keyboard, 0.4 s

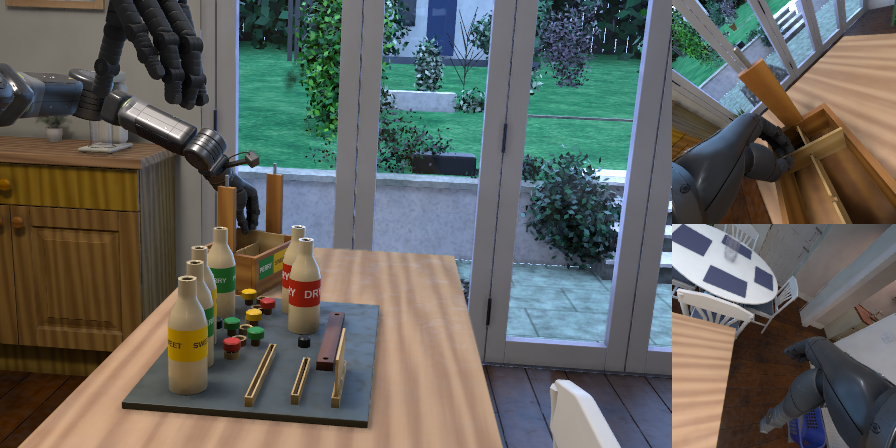R -170 34 662, 0 100 0, 85 0 -53, 96, tips 15 -12 123, 21 106 124, 4 106 125, -13 107 122, -28 104 102. L -189 387 1600, 13 99 -1, -39 4 -92, 0, tips 15 -39 124, 24 -54 125, 6 -54 124, -10 -43 56, -22 -42 51. Base. Camera 494, 1 23 97, 100 -4 0

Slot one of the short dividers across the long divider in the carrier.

L> a1 f23 i1 l1 thumb 0 2 2 index 0 -2 1
